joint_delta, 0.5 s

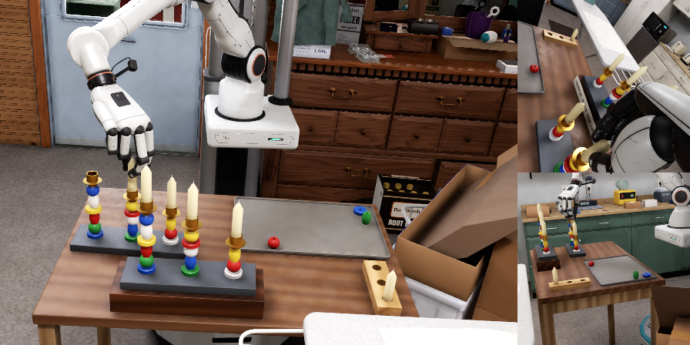R joints 41 35 75 19 80 -120, 637 -315 224, 3 0 -100, 77 64 3, 15, tips 21 48 177, 34 83 177, 8 84 178, -15 61 79, -32 60 73. Torso joints 536. Camera 1935 -219 874, -88 14 -45, 12 99 8

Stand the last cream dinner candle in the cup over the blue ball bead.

R481463460460554556514t500494500i500507500m500507500r501497508l501496507
